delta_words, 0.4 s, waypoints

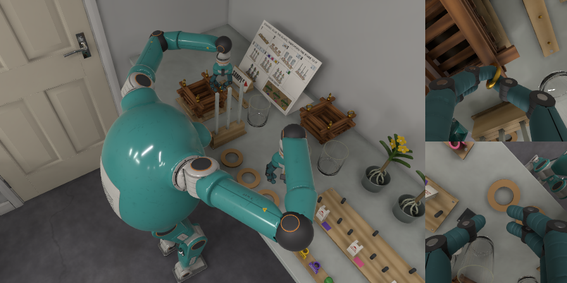R 246 972 618, 0 100 -1, -97 0 23, 25, tips 0 -22 146, 12 21 147, -12 20 146. L 54 1040 1172, 1 100 0, 100 -1 -1, 1, tips 0 0 142, 12 -7 142, -12 -31 146. Base. Camera 1178, 1 78 63, 100 -1 0

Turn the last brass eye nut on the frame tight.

R left 1 close 1t500501500i500500500m500500500 L left 5 down 1 away 2 cw 26 close 1t500484489i500515492m500500500 B500500500
